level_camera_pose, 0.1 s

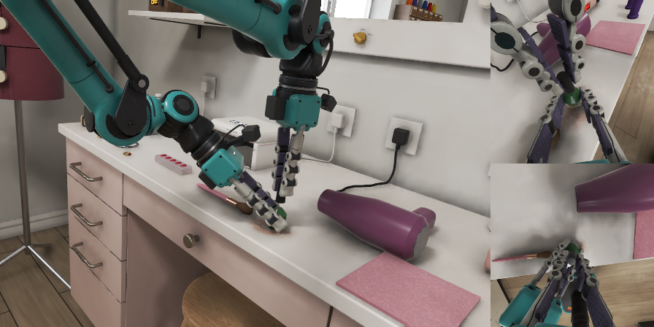R 94 232 645, 0 100 0, 39 0 -92, 15. L 88 295 645, 77 64 -5, -7 0 -100, 31. Camera 319, 3 30 95, 99 -11 0
R523558411500600500539500408015 L522574411577564495493500400031

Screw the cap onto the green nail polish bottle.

R523560412500600500539500408000 L522574411576564495493500400000
